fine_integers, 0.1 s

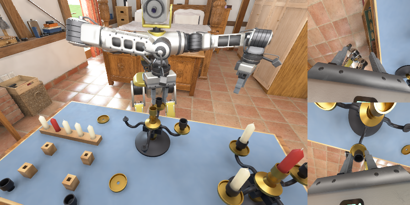R 408 -35 146, -1 -1 -100, 17 -99 0, 36. L 370 340 165, 0 0 -100, 66 -75 0, 67. Base. Camera 889 -120 488, -80 10 -59, 12 99 1
40763,-3519,14642,31248,2668,-86,3591,37025,34048,16547,-29414,-11001,31,6690,0,0,0

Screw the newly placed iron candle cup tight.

40759,-3517,14642,29573,10403,-63,3591,37039,34034,16585,-29414,-11001,25,6690,-2,7,-2
